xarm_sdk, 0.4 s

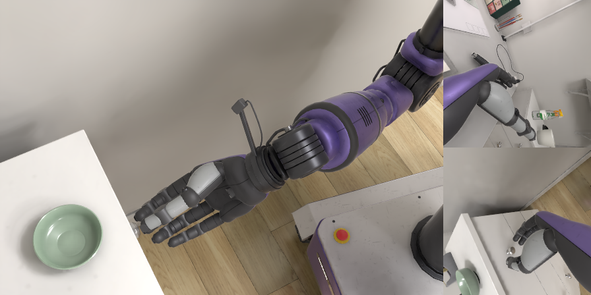R 811 -117 60, 95 28 -13, 3 -49 -87, 62, tips 27 37 217, 37 124 219, 7 125 219, -22 126 213, -48 129 191. L 595 701 226, 71 -69 12, -68 -63 37, 168, tips 26 18 216, 37 -182 218, 7 -183 219, -22 -184 213, -49 -181 180. Camera 851 360 1199, -17 -46 -87, -96 29 4
right.set_servo_cartesian([810.6, -117.2, 59.9, -98.6, -28.3, -69.3])
right.set_gripper_position(313)
right.move_thumb(26.5, 36.5, 217.4)
right.move_index(37.1, 124.4, 218.9)
right.move_middle(7.3, 124.8, 219.4)
right.move_ring(-22.0, 126.1, 212.7)
right.move_little(-48.1, 129.3, 191.0)
left.set_servo_cartesian([595.2, 701.5, 226.1, 71.3, -67.2, 63.2])
left.set_gripper_position(850)
left.move_thumb(26.2, 18.5, 216.2)
left.move_index(36.9, -182.3, 218.3)
left.move_middle(7.0, -182.9, 219.3)
left.move_ring(-22.0, -184.0, 212.7)
left.move_little(-49.1, -180.7, 180.0)

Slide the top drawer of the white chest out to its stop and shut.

right.set_servo_cartesian([759.2, -127.3, 75.1, -98.3, -28.4, -69.4])
right.set_gripper_position(308)
right.move_thumb(26.5, 38.1, 217.6)
right.move_index(37.0, 124.3, 218.9)
right.move_ring(-22.3, 125.5, 213.0)
right.move_little(-47.8, 129.5, 191.0)
left.set_servo_cartesian([595.0, 701.5, 226.3, 71.2, -67.2, 63.3])
